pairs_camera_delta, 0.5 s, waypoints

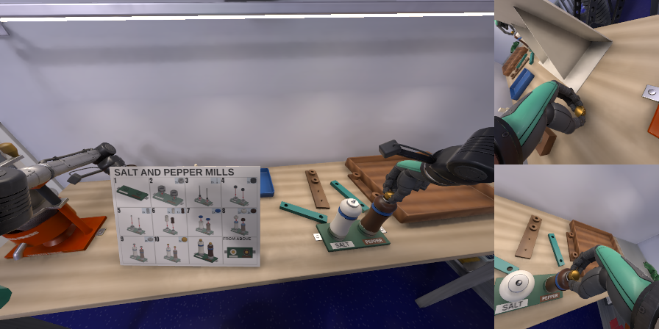R 381 81 433, 3 80 60, 45 -55 70, 17, tips 14 31 124, 24 63 125, 7 62 125, -10 41 57, -22 41 52. L -402 153 628, 2 80 60, -90 -25 35, 16, tips 15 -30 125, 23 -62 125, 6 -59 125, -10 -43 56, -22 -42 51. Base. Camera 509, -2 -80 -60

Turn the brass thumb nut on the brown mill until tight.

R: position x=-1 y=+0 z=-1 rotation rx=-1.0 ry=-13.5 rz=-10.4 grip=+8 thumb thumb_x=+0 thumb_y=-5 thumb_z=+0 index index_x=+0 index_y=+5 index_z=+0 middle middle_x=+0 middle_y=+5 middle_z=+0 ring ring_x=+0 ring_y=+0 ring_z=+0 little little_x=+1 little_y=-1 little_z=+1 | L: position x=+0 y=+0 z=+0 rotation rx=+0.0 ry=+0.0 rz=-0.1 grip=-15 thumb thumb_x=+1 thumb_y=-10 thumb_z=-2 index index_x=+0 index_y=+7 index_z=-2 middle middle_x=+0 middle_y=+4 middle_z=-2 ring ring_x=+0 ring_y=+0 ring_z=+0 little little_x=+0 little_y=+0 little_z=+0 | base forward=+0 left=+0 turn_left=+0.0
